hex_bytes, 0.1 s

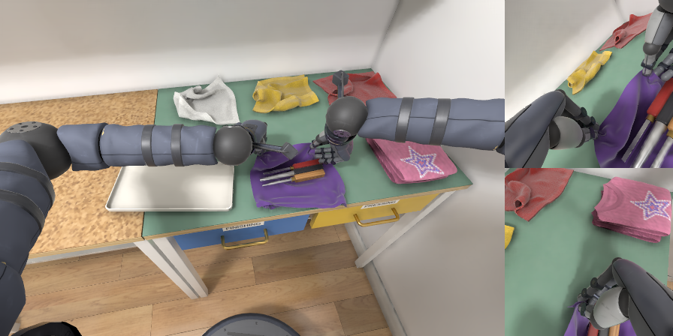R 179 490 458, -45 80 39, 89 42 16, 0, tips 15 34 124, 23 45 124, 4 46 125, -12 47 122, -28 49 110. L 20 486 440, 10 97 21, -20 23 -95, 0, tips 15 -43 125, 23 -52 126, 4 -45 125, -13 -47 122, -28 -49 110. Base. Head 5 52. Camera 1343, 0 79 62, 100 0 0

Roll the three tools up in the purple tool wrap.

7EA7FC7E0805836809FFF80080080080080080080080080080080080080080080081284F7DD8257EB7F5FFF800800800800800800800800800800800800800800800800800800800800
